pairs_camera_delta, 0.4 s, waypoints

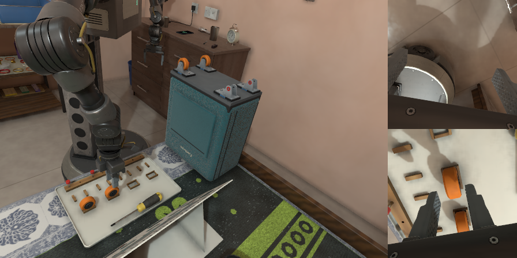R -296 187 816, -15 82 55, 68 49 -55, 34. L -290 -482 1617, -15 82 55, 99 14 6, 110. Base. Camera 1217, 15 -82 -55

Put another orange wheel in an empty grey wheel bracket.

R: position x=-8 y=+27 z=+15 | L: position x=+0 y=+0 z=+0 | base forward=+0 left=+0 turn_left=+0.0
